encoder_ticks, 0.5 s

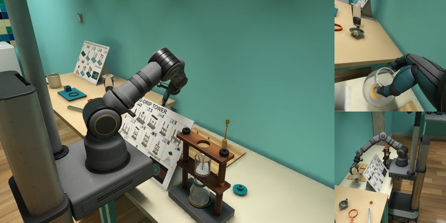R joints 15 55 45 85 4 28 -32, 529 261 192, -27 28 -92, 72 69 0, 46, tips 13 9 105, 18 67 105, 4 67 105. Torso joints 569. Base. Camera -220 -625 708, 59 68 -44, 75 -66 -1
2224,2671,2561,3014,2098,2370,1684,46,13,9,105,18,67,105,4,67,105,569,0,0,2048

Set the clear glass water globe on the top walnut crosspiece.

2444,2424,2697,3152,2172,2471,1743,31,14,29,102,18,54,103,4,58,103,569,0,0,2048
